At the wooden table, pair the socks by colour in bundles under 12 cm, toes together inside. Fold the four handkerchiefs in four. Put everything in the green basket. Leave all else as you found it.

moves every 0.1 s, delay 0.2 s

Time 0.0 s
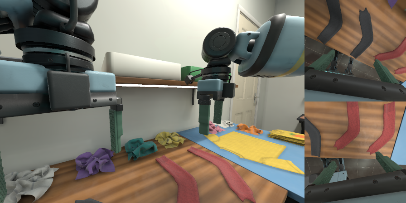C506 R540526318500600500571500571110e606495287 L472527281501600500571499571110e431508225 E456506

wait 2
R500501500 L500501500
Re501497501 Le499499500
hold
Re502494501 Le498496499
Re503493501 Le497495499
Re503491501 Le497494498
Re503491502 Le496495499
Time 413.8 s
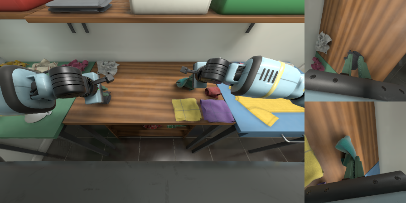C555 R552592359500573568500432573002e616545279 L443592330501582557516556419016e371549269 E500554

R500481512
R500483510502500500500
R500487508502500500500
R500491505
R500495502501500500500
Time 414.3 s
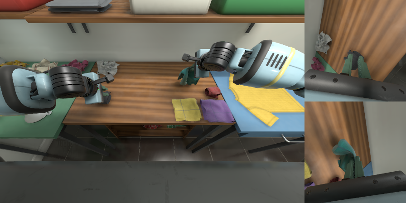C555 R552581365500570571500429570002e614542281 L443592330501582557516556419016e371549269 E500554

hold
hold
hold
hold
hold
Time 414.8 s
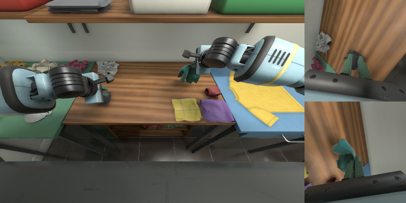C555 R552580366500570572500428570002e614542281 L443592330501582557516556419016e371549269 E500554

hold
hold
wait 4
L501500501500500499500
L505499503499501497500
L511497506499501494504
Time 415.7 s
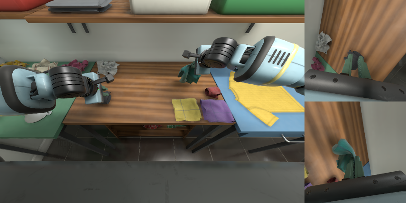C555 R552580366500570572500428570002e614542281 L443592330502582557516556419016e371549269 E500554

R500500501 L518495509498502491500
L523494512497502489504
L527494514496503487500
L530494515496504486504
L532494515496504485500
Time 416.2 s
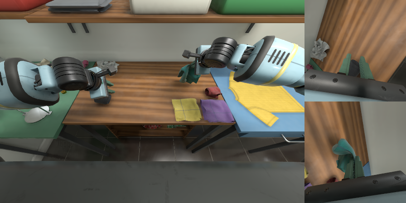C555 R552580366500570572500428570002e614542281 L454590335518583552522548415024e374550273 E500554

L533494515497504485504e513503512
Re500496500 L533495515497504486500
L533496514497504486504
L534497514497504486500
L535498514497504486504
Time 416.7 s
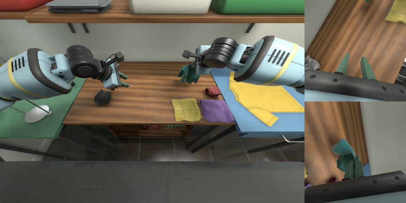C555 R552580366500570572500428570002e614541281 L472587343544578544527535410036e381553280 E500554

L536498514497504486500
L537499513497505486505
L538498513497505486500
L539498513497505486505
L540499513498505486500
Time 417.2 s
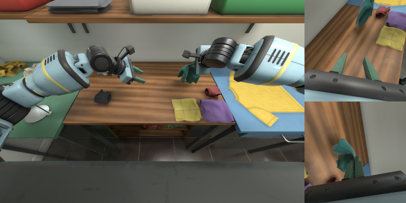C555 R552580366500570572500428570002e614541281 L492586351567566534526522406045e394560286 E500554

L540500512498505487504e530513510
L540499512498505487500
L541499512498505487504
L538500511498505488500
L533500509499505489500
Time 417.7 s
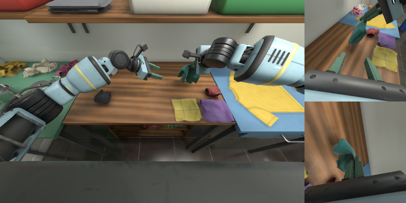C555 R552580366500570572500428570002e614541281 L515585358585548523521511403058e412568292 E500554

L525500507499503492500
L517501504499502495500
L508500502500501497500
L502500501
hold
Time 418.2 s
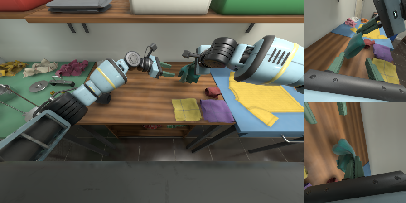C555 R552580366500570572500428570002e614541281 L527585361592537517516506401058e426573293 E500554

hold
L502498499503501503500
L503495498507502506500
L504493496510502509500
L505492496512502511500e496481507
L507492497513503511500e499480507
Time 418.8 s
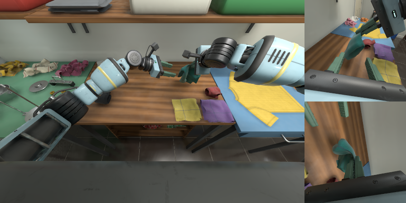C555 R552580366500570572500428570002e614541281 L528584360590541518514514402058e426570294 E500554

L508493498513503511500
L509496498511503510500
L509496498509503509500
L509497499507502507500
L510499499505501504500
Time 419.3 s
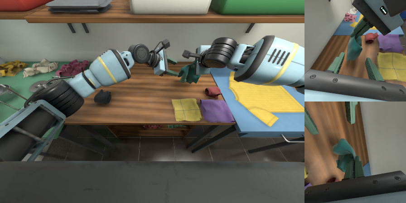C555 R552580366500570572500428570002e614541281 L532580359581553525503538408058e427561297 E500554

L510501500
L511502501501500501500
L512505503
L512507504
L510509504
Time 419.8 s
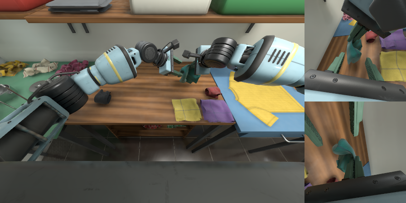C555 R552580366500570572500428570002e614541281 L538580359579556527500544410058e433559298 E500554

L509509504
L507508504
L506505503
hold
L501501500
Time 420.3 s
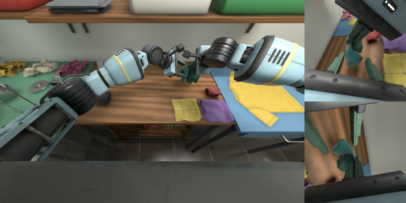C555 R552580366500570572500428570002e614541281 L543585361579556527499544410058e440561298 E500554

hold
hold
L500499501500500500494
L500498502500500500485
L500498504
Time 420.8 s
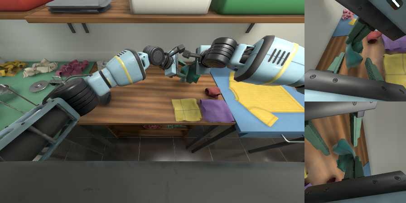C555 R552580366500570572500428570002e614541281 L543585361579556527500544410058e440561298 E500554

L500498504500500500490
L500497504
L499498504500500500490
L500498504
L500498504500500500493
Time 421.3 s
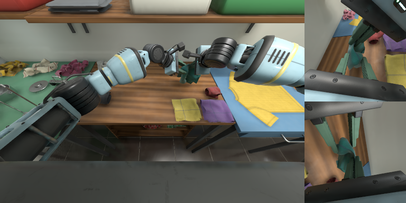C555 R552580366500570572500428570002e614541281 L543584363579556527500544410025e442560298 E500554

L500498504
L500499503500500500495
L500499503
L500499503500500500494
L500498503500500500494
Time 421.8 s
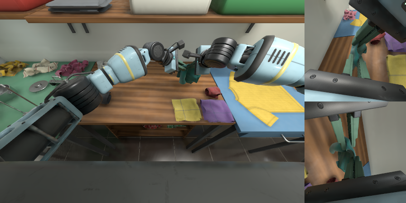C555 R552580366500570572500428570002e614541281 L543583365579556527499544410013e443559298 E500554

L500498503
L500498503
L500499502
hold
hold
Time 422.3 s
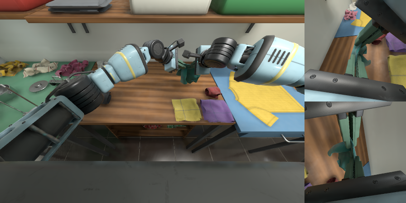C555 R552580366500570572500428570002e614541281 L543582367579556527499544410005e445558298 E500554

hold
hold
hold
hold
hold
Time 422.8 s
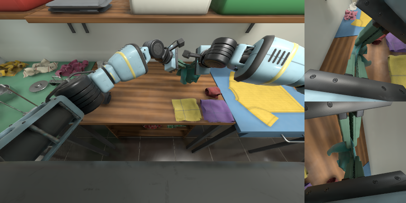C555 R552580366500570572500428570002e614541281 L543582367579556527499544410005e445558298 E500554

hold
hold
hold
R500500500499499501500 L500499500501498503500
R499500500498497502500 L499498500502496506500
R500500500498496504500 L499497500504494509500
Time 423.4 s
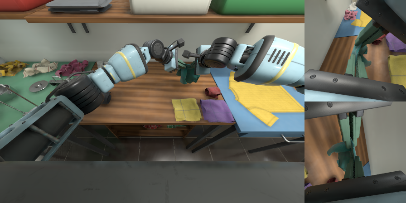C555 R552580366499570571500429570002e614541281 L543582367577557528500545410005e445557298 E500554

R499500500497496505500 L498498499505493511500e498480504
R499500500496495505500 L498496499506492513500
R499500500496495505500 L497496500506491514500
R500500500497495505500 L498497499505492513500
R499500501498496505500 L498497499505493512500
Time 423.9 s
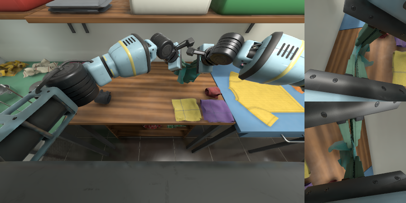C555 R551580366487574566500433574002e617541279 L542581367559568544501553415005e445547300 E500554

R499499500498497504500 L498497500504495509495
R500499500498498502500 L498498500503496506500
R500500500499498501500
L499499501
R500501499500500500500
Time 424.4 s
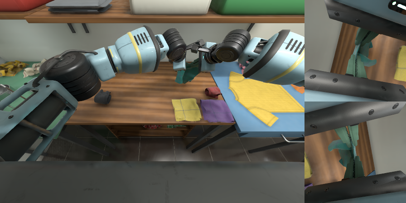C555 R551580366479575563500436577002e618541278 L541580366544572553500559419003e449542299 E500554

hold
hold
hold
hold
hold
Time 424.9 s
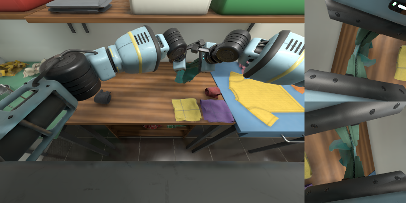C555 R551580366479575563500435576002e618541278 L541580366544572553500559419003e449542299 E500554

hold
hold
hold
hold
R496500504 L495500505501500500500
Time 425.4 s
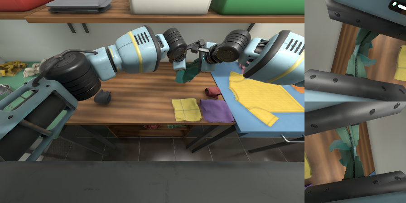C555 R551580366479575563500436576002e618541278 L541580366544572553500559419003e449542299 E500554

R491500508501500500500 L490500509502500500500
R486500512503500499500 L485500513503499500500
R484500515503500499500 L483500516504500500500
R484501516503500500500 L482500517504500500500
R485501515503500500500 L484500516503499500500
